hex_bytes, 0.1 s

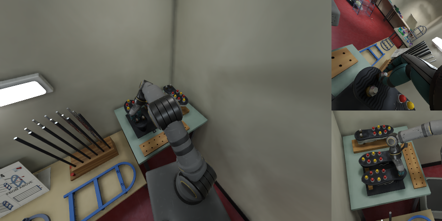R -180 550 414, 0 100 0, -78 0 -63, 5, tips 13 27 104, 13 52 105, 6 37 54. Base. Camera 1490, 0 75 66, 100 0 0

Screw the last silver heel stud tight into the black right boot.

800800800802800A55FFF800800800800800800800800800800800800
